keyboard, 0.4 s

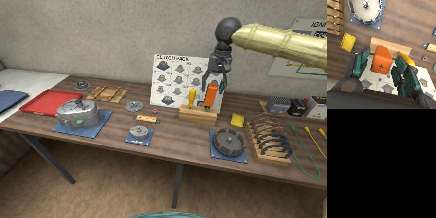R 224 354 560, -1 100 0, -97 -1 24, 64. Base. Camera 571, 0 65 76, 100 0 0

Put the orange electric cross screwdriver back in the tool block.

> a6 r46 s22
